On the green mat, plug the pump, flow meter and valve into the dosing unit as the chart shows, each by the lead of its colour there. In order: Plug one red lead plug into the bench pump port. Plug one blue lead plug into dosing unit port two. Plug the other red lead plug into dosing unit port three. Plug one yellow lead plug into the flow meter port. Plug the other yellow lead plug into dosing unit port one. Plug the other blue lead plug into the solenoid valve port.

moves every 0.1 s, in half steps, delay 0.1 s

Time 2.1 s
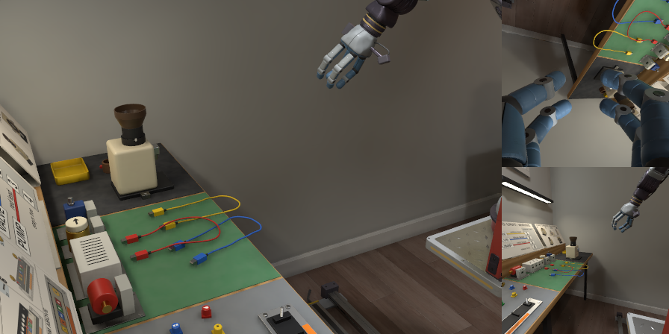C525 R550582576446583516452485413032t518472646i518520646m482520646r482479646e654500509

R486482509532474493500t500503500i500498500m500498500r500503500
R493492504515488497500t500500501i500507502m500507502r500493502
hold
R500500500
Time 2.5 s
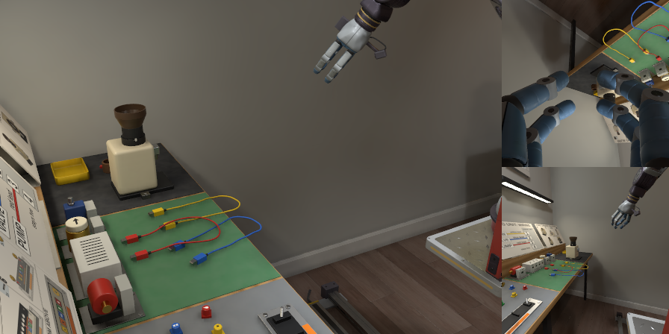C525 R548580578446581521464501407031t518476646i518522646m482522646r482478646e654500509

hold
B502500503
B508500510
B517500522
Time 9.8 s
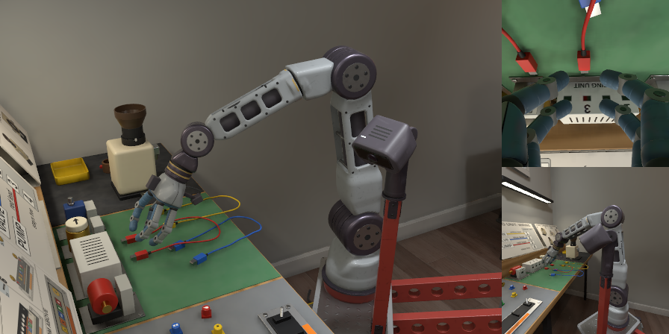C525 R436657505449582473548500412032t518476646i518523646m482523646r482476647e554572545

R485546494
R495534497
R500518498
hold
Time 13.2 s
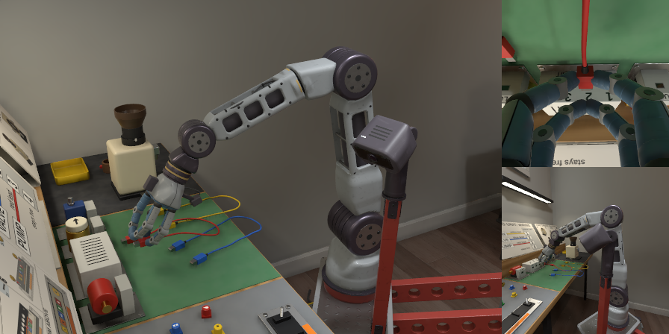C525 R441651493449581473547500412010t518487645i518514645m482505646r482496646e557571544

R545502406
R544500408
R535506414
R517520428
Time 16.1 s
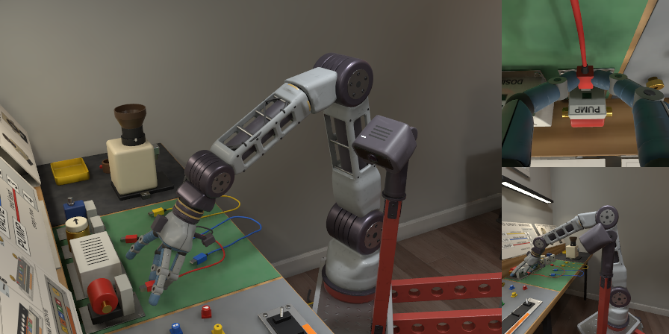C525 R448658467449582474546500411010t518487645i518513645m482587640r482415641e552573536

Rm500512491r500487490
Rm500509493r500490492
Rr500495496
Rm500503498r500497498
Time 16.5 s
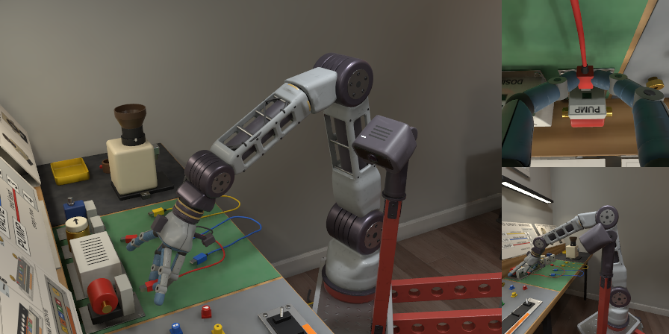C525 R448658467449582474546500411010t518487645i518513645m482603629r482399630e552573536

hold
hold
R493498494498500500500
R484494490
R480496489
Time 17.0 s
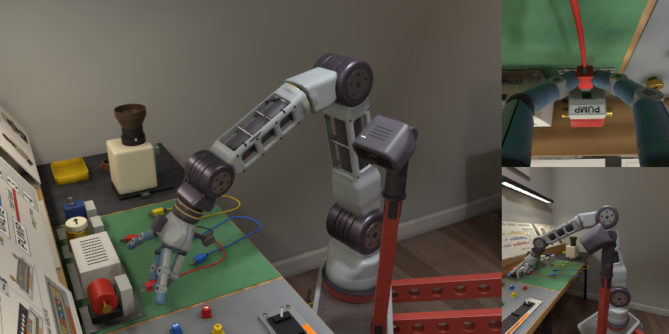C525 R448657466449581473546500411010t518487646i518513645m482604628r482397629e552573536

R483500492
R485500492
R485500492
R485502492
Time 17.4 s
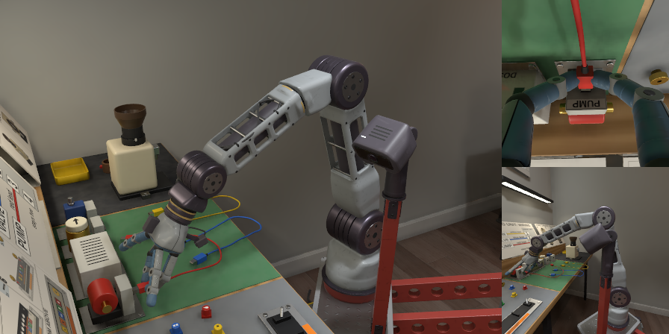C525 R444657464449582473546500411010t518487646i518513645m482604628r482397629e549574534

R485504492
R483502492
R483502492
R485502492
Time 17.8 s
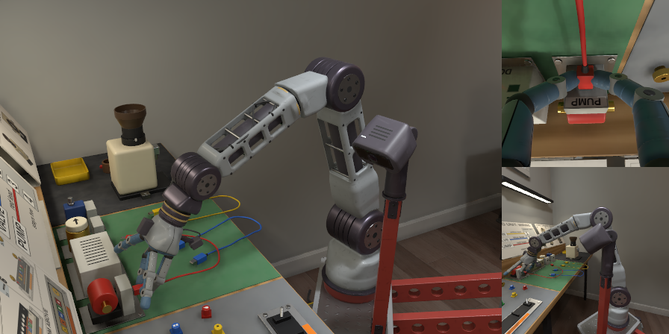C525 R442657463449582473546500411010t519488645i518514645m482604628r482397629e546575532

hold
hold
hold
R496500499
R500498500
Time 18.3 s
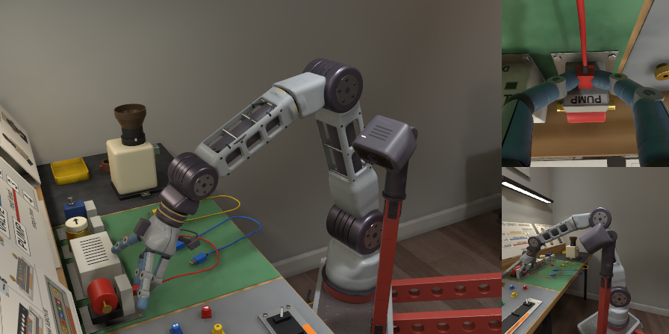C525 R441657463449582473546500411010t519487645i518513645m482604628r482397629e546575532

hold
hold
Rt500511494i500477488r500499499
Rt500483500i500508499
Rt500485499
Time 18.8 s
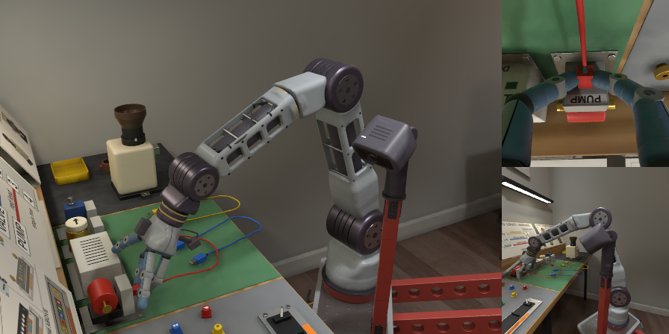C525 R441657462449582473546499411014t519484645i518513645m482604628r482397628e546575532

Rt500485498i500508498
Rt500497500i500510500
Rt500504502i500505502
Rt500507502i500502503
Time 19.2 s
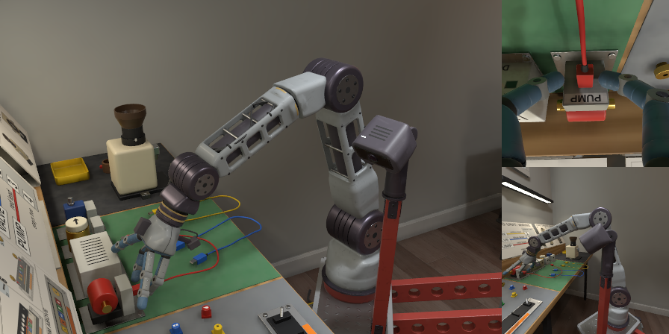C525 R441657463449581473546499411036t519473645i518524644m482604628r482397628e546575532

Ri500499502
Rt500504500i500498501
Rt500503499
hold
hold
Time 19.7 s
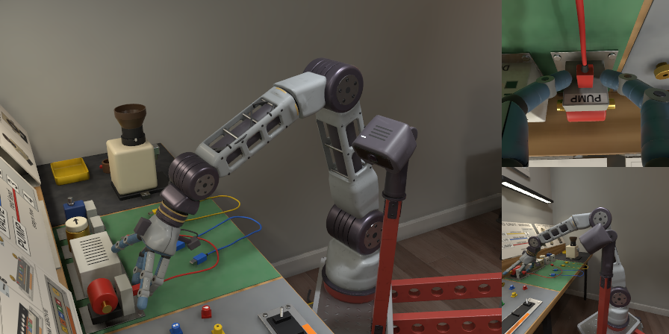C525 R441657463449581473546500411028t519480645i518523647m482604628r482397628e546575532

R503478503t500477502i500501500m500469518r500530518
R506458508t500468502m500465519r500535519
R513456526500496500500t500477500m500468513r500532514
R517472549500492500500t500493499m500481503r500520504
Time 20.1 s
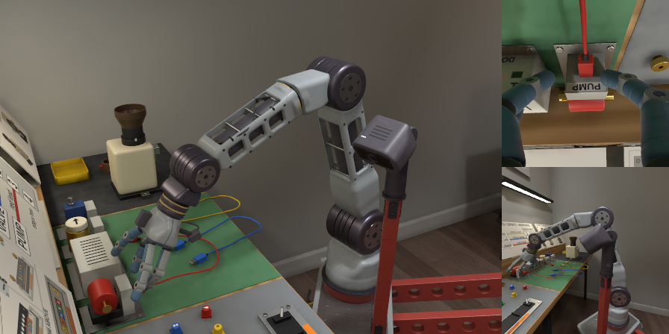C525 R442652464449581473546500411053t519455648i518524647m482575645r482424644e548574533

R521484567500490500500t500500499m500487500r500514501
R524494573500488498500t500502500m500489500r500512500
R523500575500488498500t500504500m500490500r500511500
R523502575502488499500t500506500m500489500r500511500
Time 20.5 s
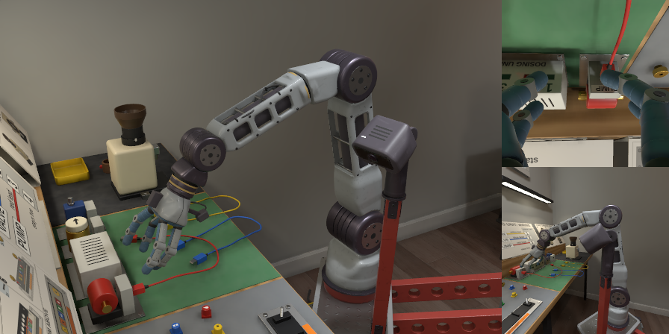C525 R447649479452582468554499416054t519454647i518524647m482556646r482445646e557572542

R523500575502488500500t500507500m500489500r500511500
R522500575502486499500t500507500m500489500r500511500
R522500575500486498500t500509500m500489500r500511500
R522502575500488498500t500510500m500488500r500511500
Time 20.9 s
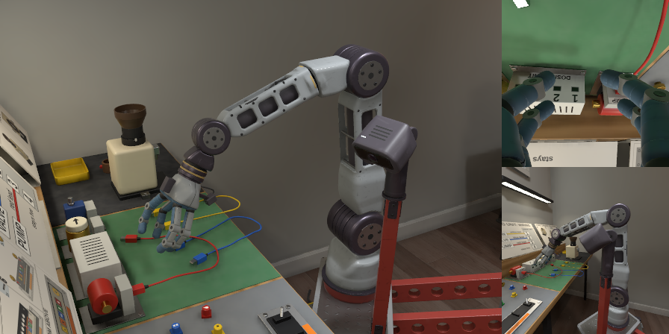C525 R451649494455582465561500421045t519464647i518524647m482542646r482458646e565571547

R523502575502488500500t500511500m500488500r500511500
R523502575502486500500t500505500m500488500r500512500
R522512573502488499500t500505500m500489500r500511500
R519522568502490499500t500505499i500494498m500495499r500505499
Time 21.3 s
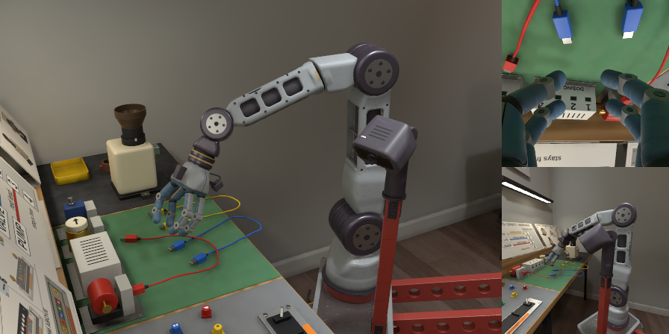C525 R456650510459582461568500427035t519473647i518524647m482528647r482472646e571570550

R516524555502492499500t500515496i500480493m500483495r500517495
R513520540500494498500t500501500i500501500m500498500r500501500
R505512522r500499501
hold
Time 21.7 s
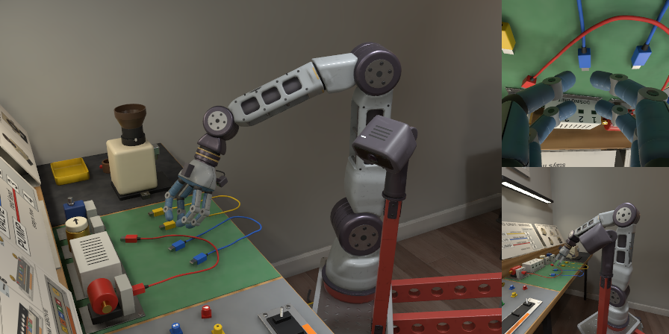C525 R458654518461583460571499430025t519479646i518519645m482521646r482478645e572570550

R500502500502500500500r500498501
hold
hold
R494512492
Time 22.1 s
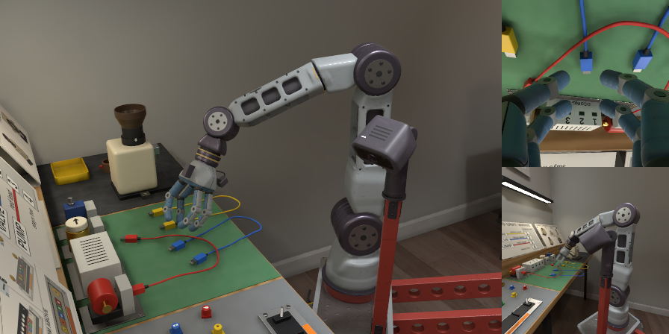C525 R458654518461583460571500430031t519477646i518523646m482524646r482476646e572570550

R487526487500498500500
R484538482
R486538482
R489534487
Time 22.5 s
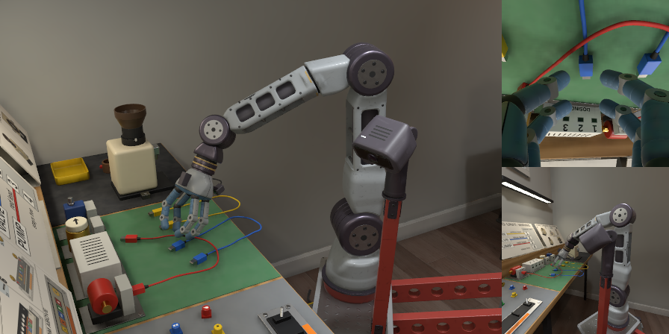C525 R456661515461583460572500431031t519477646i518524646m482524646r482476646e566571549

R495528495
hold
hold
R500500500
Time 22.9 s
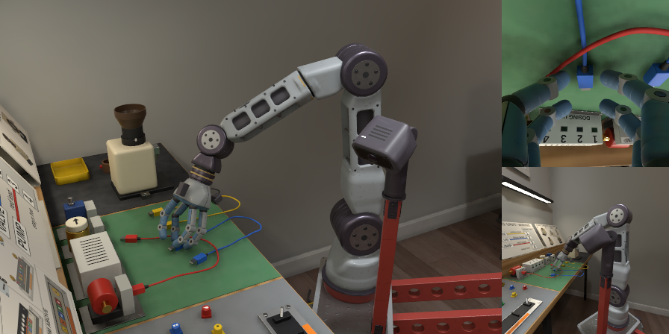C525 R455664514461583460572500431031t519477646i518524646m482524646r482476646e564571549

hold
Rt500501500i500499500m500499500r500501500
Rt500504500i500496500m500496500r500504500
Rr500504500
Rt500504500i500496500m500496500r500504500
Rt500504500i500496500m500496500r500504500
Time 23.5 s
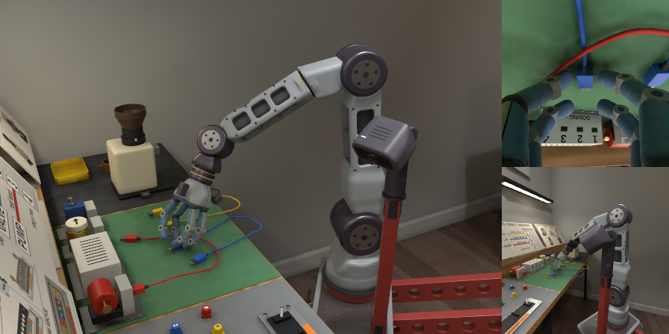C525 R455664514461583460572500431023t519481646i518520646m482520646r482480646e564571549

Rt500504500i500496500m500496500r500504500
Rt500504500i500496500m500496500r500504500
Rt500504500i500496500m500496500r500504500
Rt500504500i500496500m500496500r500504500
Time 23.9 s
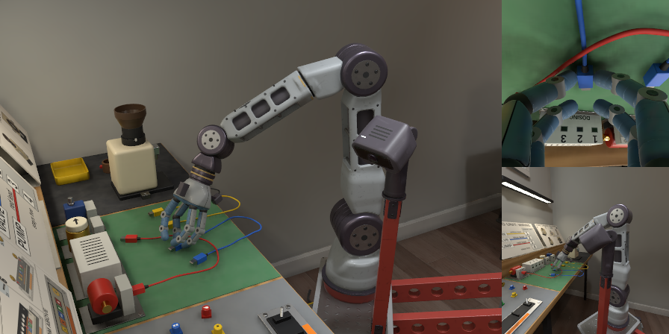C525 R455664514461583460572500431015t519485646i518516646m482515646r482484646e564571549

Rt500499500i500501500m500496500r500504500
Rm500496500r500504500
Rm500496500r500504500
Rm500496500r500505500
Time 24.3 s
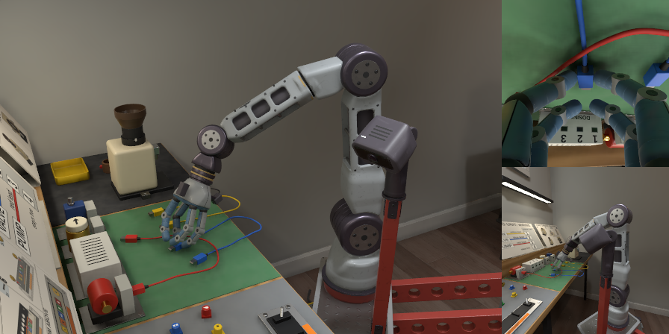C525 R455664514461583460572500431017t519484647i518517647m482511646r482488646e564571549

Rm500496500r500505500
Rm500496500r500505500
Rm500496500r500504500
Rt500512495i500483493m500484492r500516492
